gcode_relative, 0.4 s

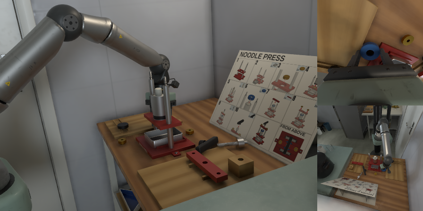R 629 -60 29, -14 -6 -99, 18 -98 4, 58. Base. Camera 10 -795 395, 61 73 -29, 74 -66 -10

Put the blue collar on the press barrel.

G91 G1 X10.6 Y4.2 Z20.6 A0.0 B0.0 C0.0 S47.9
